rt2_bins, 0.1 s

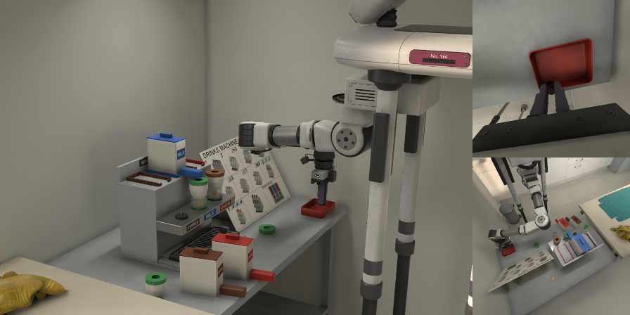R 487 -400 63, 0 0 -100, -1 -100 0, 14. Base. Camera -351 1713 878, 47 -84 -28, -87 -49 0

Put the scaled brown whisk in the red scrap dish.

0 130 128 123 129 128 128 239 128 128 128
